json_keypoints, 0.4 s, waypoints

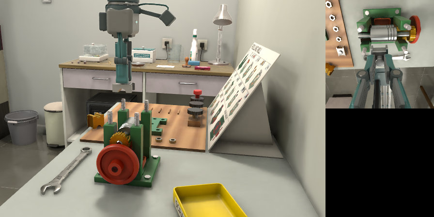R 762 58 220, 0 -1 -100, 0 -100 1, 15. Base. Camera 931 -569 336, -13 95 -28, 99 14 3
{"arm": {"points": [762.6, 58.9, 340.0, 762.4, 75.6, 219.9, 762.4, 40.9, 220.1]}, "base": [0.0, 0.0, 0.000]}

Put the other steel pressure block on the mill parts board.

{"arm": {"points": [730.8, 180.9, 302.4, 730.5, 190.7, 182.3, 730.5, 170.7, 182.4]}}
